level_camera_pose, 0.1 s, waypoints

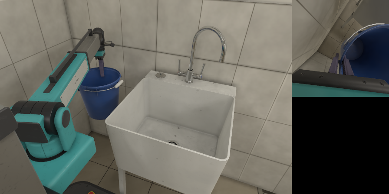R -295 641 1211, 2 99 -16, 5 -16 -99, 15. Camera 1483, 0 57 82, 100 0 0
R426660553502599484505484401015

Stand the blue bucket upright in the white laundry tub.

R435635553500599487488487402000
